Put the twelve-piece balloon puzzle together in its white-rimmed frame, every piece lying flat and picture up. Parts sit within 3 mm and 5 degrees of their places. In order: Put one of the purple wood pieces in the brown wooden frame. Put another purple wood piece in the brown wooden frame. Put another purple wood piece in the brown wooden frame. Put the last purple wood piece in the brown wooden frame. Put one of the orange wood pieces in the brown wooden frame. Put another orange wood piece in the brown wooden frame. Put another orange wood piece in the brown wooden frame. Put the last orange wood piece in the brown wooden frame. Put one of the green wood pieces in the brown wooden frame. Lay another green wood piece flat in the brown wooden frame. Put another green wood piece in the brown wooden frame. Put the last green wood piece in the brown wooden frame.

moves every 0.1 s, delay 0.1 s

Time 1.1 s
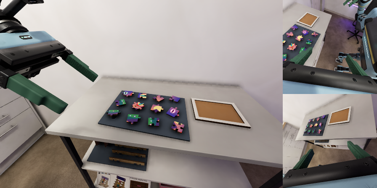C533 R600541267462563568592534520110e640574196 L472530300574567491491497400110e385552285 E508532

hold
R500498500 L500498500
R500492499e500495503 L500492499e503495501
R500485499e499489505 L500485499e504489501
R500479500e499482504 L500479500e504483500
R500474500501500500500e501476503 L500474500501500500500e505478501
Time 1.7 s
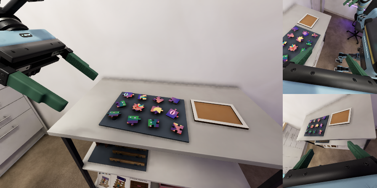C533 R600540269462563568592534520110e640574199 L473530301574567491490498400110e386553287 E508533

R500475500e501476502 L500475500e504479501
R500479500e501479501 L500478499e503481500
R500482500e500482501 L500481500e502483499
R499483500e499483501 L500483500e501484498
R500480500e499481501 L500481500e501481498
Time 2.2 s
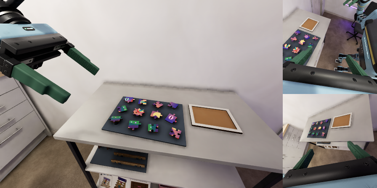C533 R600539271462563568592534520110e641573203 L473528303574567492490498400110e389553289 E508532

R500478500e500478501 L500478500e502479498
R500480500e500480501 L500480500e502480498
R500481500e499481501 L500481500e501482498
R500482500e499482501 L500482500e501482497
R500482500e499482501 L500482500e501482497
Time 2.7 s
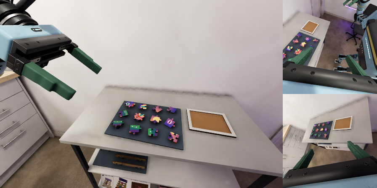C533 R601539275462563568592534520110e641575207 L473528307574567492490498400110e390555292 E508532

R500487501e497486501 L500487501e500485496
R500493501499500500500e496493501 L500494502499500500500e499491495
R500499501 L500500502
hold
hold
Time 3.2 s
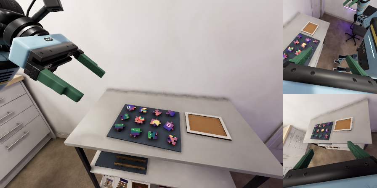C533 R601543278462563567592534519110e640577209 L474533310574567491490497401110e390557293 E508532

hold
hold
hold
B501497500
R500500500 B503494500
B504491500
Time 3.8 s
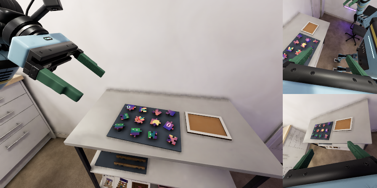C533 R601543278463563568592534519110e640577210 L474532310574567491490498401110e391556293 E508532

B506488500
B507486499
B508483499
B509480500
B510478500
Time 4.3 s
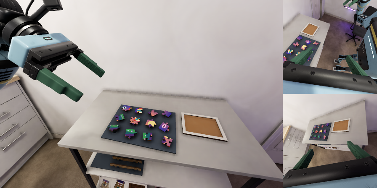C533 R601543278463563568592534519110e640577210 L474532310574567491490497401110e390556293 E508532

B512475499
B513473499
B514471500
B514469500
B515467499
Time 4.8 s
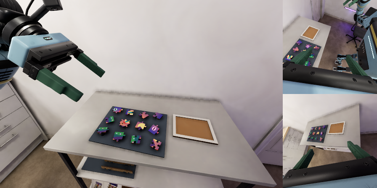C533 R601543278463563568592534519110e642577210 L474532310574567491490497400110e392556293 E508532

B516466499
B517465499
B517463499
B518462499
B518461499
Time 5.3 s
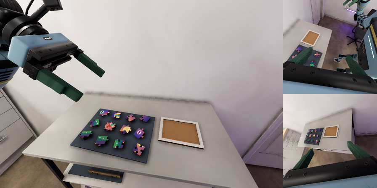C533 R601543278463563568592534519110e642577210 L474532310574567491490497401110e393556294 E508532

B518461499
B518461499
B519461499
B519461499
B518461499
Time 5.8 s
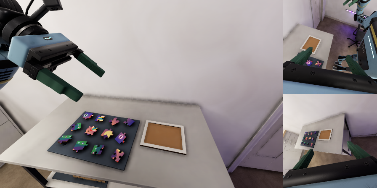C533 R601543278463563568592534519110e642577210 L474532310574567491490498400110e393556294 E508532

B518462499
B517463499
B517464499
B517465500
B516466500
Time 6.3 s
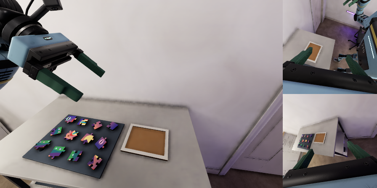C533 R601543278462563568592534519110e642577210 L474532310574567491490497400110e392556294 E508532

B515468499
B514470499
B513472499
B512474499
B511477500
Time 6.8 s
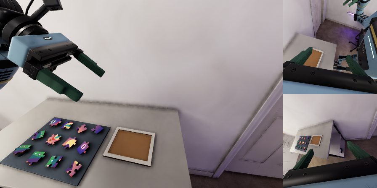C533 R601543278462563568592534519110e641577210 L474532310574567491490497400110e392556293 E508532

B510479500
B508482500
B507484499
B506487499
B505490500
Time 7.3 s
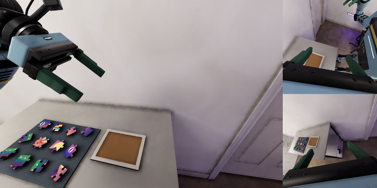C533 R601543278462563568592534519110e640577210 L474532310574567491490497400110e391556293 E508532

B504493500
B502496500
hold
hold
hold
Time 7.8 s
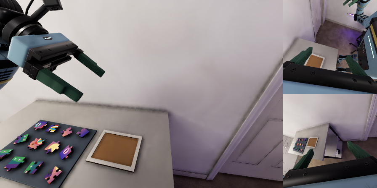C533 R601543278462563568592534519110e640577210 L474532310574567491490497400110e390556293 E508532

hold
hold
hold
hold
E504501
E523508
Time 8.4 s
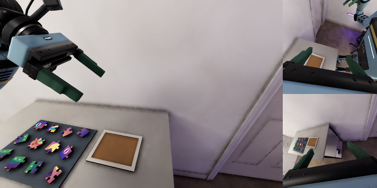C533 R601543278463563568592534519110e640577209 L474532310574567491490497401110e390556293 E508532

E554519
E586530
E607536
E609537
E592531
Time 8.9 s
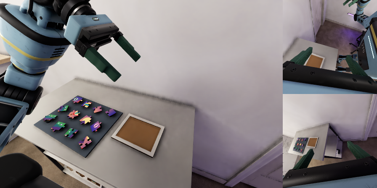C541 R613539232494563577592534479110e620574154 L511529315564567461450497414110e428553334 E532541

E559520
hold
hold
hold
hold
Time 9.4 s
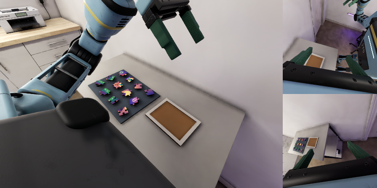C545 R612538210510563577585534461110e602572132 L528527311554567449433497426110e451551348 E544545

hold
hold
L499504504500498500460
L498510508501496501460
L496518516501493501460
L495526523501490501463
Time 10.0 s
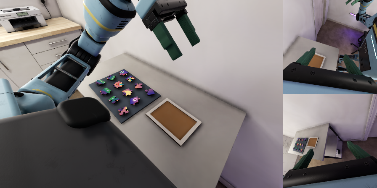C545 R612538209510563577585534461110e602572132 L527533317557568454439498421070e447554348 E544545

L492535530502486502500
L491541535503483503500
L491543538502483503500
L491543539502483504500
L490543539502482504500
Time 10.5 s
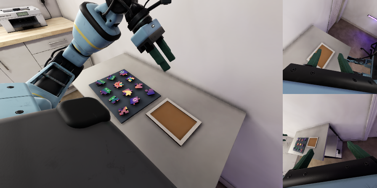C545 R612538209510563577585534461110e602572132 L524553334564572473463498407055e427561344 E544545

L490544538502482503500
L490544538502482503500
L490543538501482504500
L491543538501482504500
L491544539501482504500
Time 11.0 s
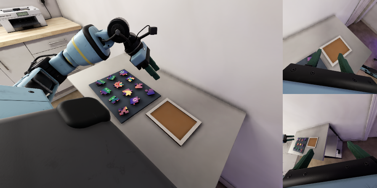C545 R612538209510563577585534461110e602572132 L519577355564576497497499400055e413564339 E544545

L490543539501483504500
L490542537500483504500
L491537532500485503500
L493530527500487502500
L495521519500491502500
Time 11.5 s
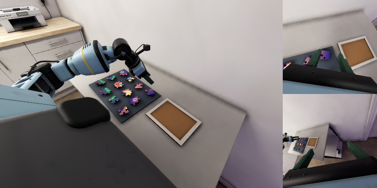C545 R612538209510563577585534461110e602572132 L514600375557581516528499404055e412568336 E544545

L498513511500495501500
L499507505
L499503501501499500500
L500501500
L500501500
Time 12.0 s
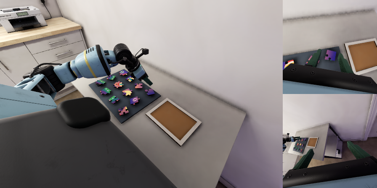C545 R612538209510563577585534461110e602572132 L513602377556581518531500405055e412569336 E544545

hold
hold
hold
L501513496500501500500
L502526493500502500500
L503531492499503501500
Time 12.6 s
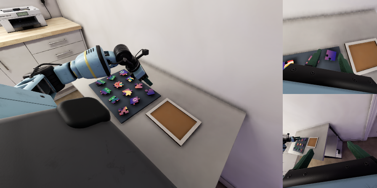C545 R612538209510563577585534461110e602572132 L513606376556581518530500404055e412571336 E544545

L503528494
L502519496500501500500
L500508498
L499502500
hold
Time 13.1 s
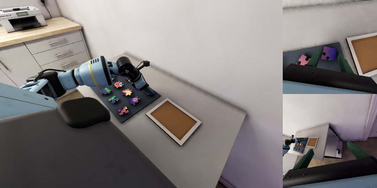C545 R612538209510563577585534461110e602572132 L514616374556581516527500404055e412573335 E544545

hold
hold
L500500500
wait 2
L500504500
L500508500
L500508500
L500505500
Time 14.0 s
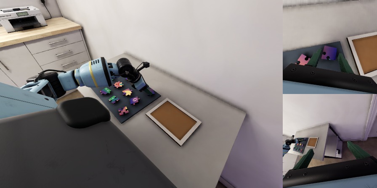C545 R612538209510563577585534461110e602572132 L514619374556581516527500404055e412574334 E544545

L500503500
hold
hold
L500500499500500500485
hold
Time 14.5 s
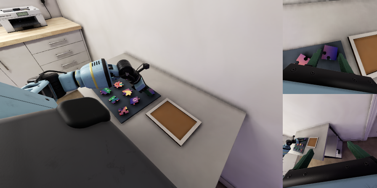C545 R612538209510563577585534461110e602572132 L514620374556581516527500404049e412575334 E544545

L500500500
hold
hold
L500497500500500500491
L500494500
L500490500
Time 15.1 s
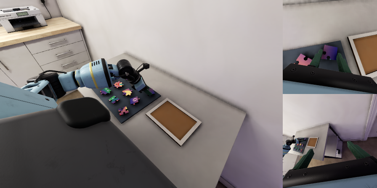C545 R612538209510563577585534461110e602572132 L514619374556581516527500404046e412574334 E544545

L500488500
L500492500
hold
L500500500
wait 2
L502500499500497500500
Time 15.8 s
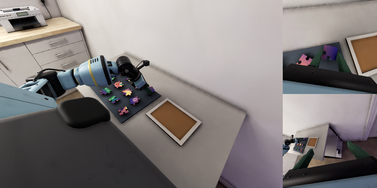C545 R612538209510563577585534461110e602572132 L514615374556581516527500404046e412573335 E544545

L504500497500492500500
L508501494500484500500
L511502492500477500500e512510501
L514501489500470500500
L516500487500464500500
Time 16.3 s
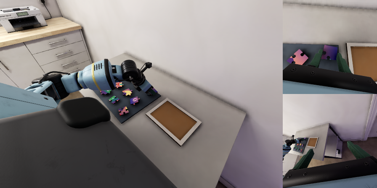C545 R612538210510563577585534461110e602572132 L519616370547581534558500419046e417578335 E544545

L518501486500461500500
L518500486501460500500
L517501484500460500500e559519500
L517502483499461500500e559501506
L517501484500461501500e560489508
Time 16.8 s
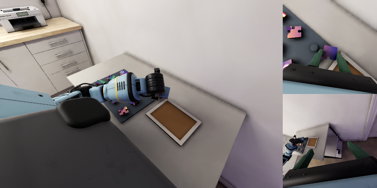C545 R612538209510563577585534461110e602572132 L529616361509581558599499486046e446589335 E544545

L516500484500462501500e559484505
L515500485500466500500e551481503
L514501486499470500500e543469506
L512501487499472500500e539460508
L511500488499473499500e536462504
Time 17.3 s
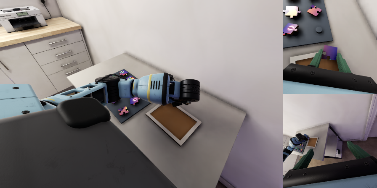C545 R612538209510563577585534461110e602572132 L536616354476581554592500540046e473575338 E544545

L510500489499476499500e531472498
L508500492500483500500e523484495
L505501495500490500500e513491497
L502502497e505494500
L501501500e501494501
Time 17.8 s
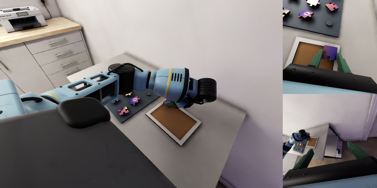C545 R612538209510563577585534461110e602572132 L539617350463581545577500564046e483566337 E544545

L500502500e500494501
Le500495501
hold
hold
hold
L499504500
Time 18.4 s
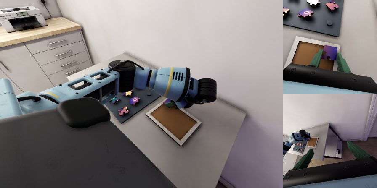C545 R612538209510563577585534461110e602572132 L540617350463581545577500564046e483564337 E544545

L498508500e499498501
L498507501e500495501
L500503501e501494501
L500502500e501495501
L500503499e501495501
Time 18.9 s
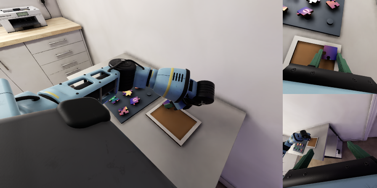C545 R612538209510563577585534461110e602572132 L539620350463581545577500564046e484562337 E544545

L500504500e502496500
L501505500e503497499
hold
L500501500
hold
